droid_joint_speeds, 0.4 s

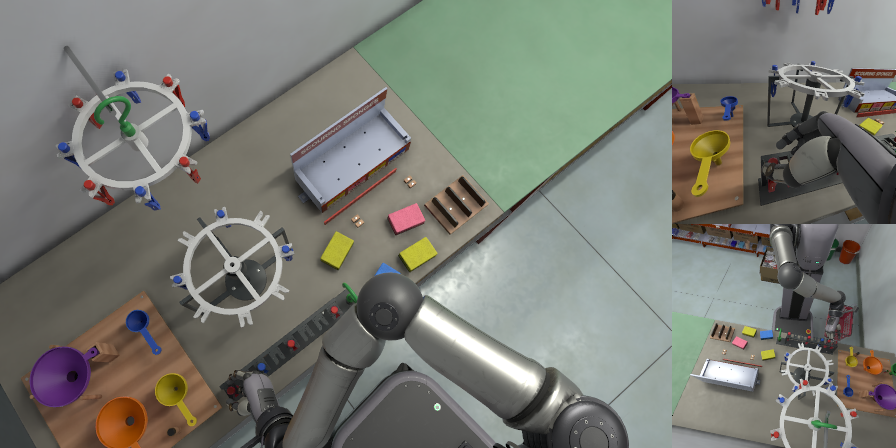R joints 94 -5 59 105 37 87 4, 448 159 114, 46 49 -74, 73 -69 0, 13, tips 13 21 105, 13 57 105, 5 37 62, -8 34 55. Torso joints 764. Base. Camera 331 9 1092, 21 -20 -96, -70 -72 0

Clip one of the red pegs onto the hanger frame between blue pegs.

[-0.07, -0.04, -0.06, -0.09, -0.03, -0.03, 0.03, 0.84, 0.000, 0.000, 0.000, 0.000, 0.000, 0.000, 0.000, 0.000, 0.000, 0.000, 0.000, 0.000, 0.000, 0.000, 0.000, 0.000]
